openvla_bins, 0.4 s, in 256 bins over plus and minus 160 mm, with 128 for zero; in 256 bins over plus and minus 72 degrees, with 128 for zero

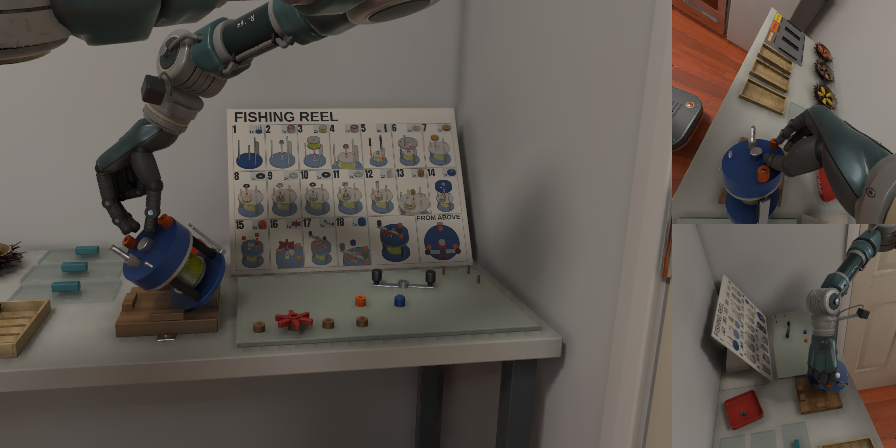R -266 -3 852, 10 97 24, -99 7 12, 19, tips 28 24 126, 21 59 126, 1 57 128, -10 40 66, -22 39 59. Base. Camera 361, 1 -97 -26

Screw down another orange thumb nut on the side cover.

128 127 130 121 45 107 36 129 127 128 128 128 128 128 128 128 128 128 128 128 128 128 128 128 128
